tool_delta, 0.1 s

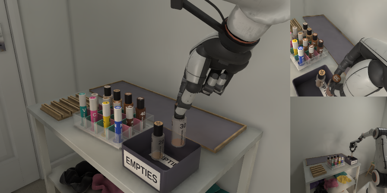R 84 219 485, -33 94 5, 16 1 99, 8, tips 22 46 177, 23 86 178, 9 64 89, -14 60 80, -31 59 72. Base. Camera 1200, 0 38 92, 100 -1 0

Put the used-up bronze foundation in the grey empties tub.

R497504505500500500492t501512497i502488496m500499500r500500500l501500501 B500500500
